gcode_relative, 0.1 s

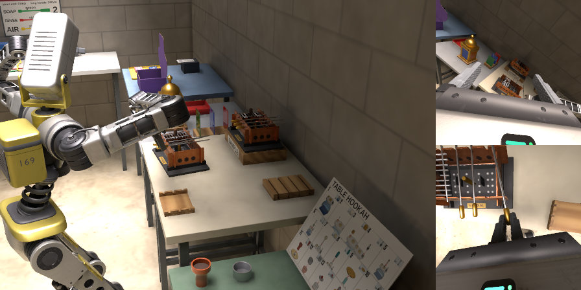R 426 -32 974, 36 -2 -93, -5 -100 0, 10. L 253 277 1300, 97 -4 -23, 3 -96 29, 110. Base. Camera -352 -1466 1705, 54 74 -41, 81 -59 -1

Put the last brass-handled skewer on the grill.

T1 G91 G1 X6.0 Y13.8 Z-2.5 A0.4 B0.3 C-3.7 S0.5
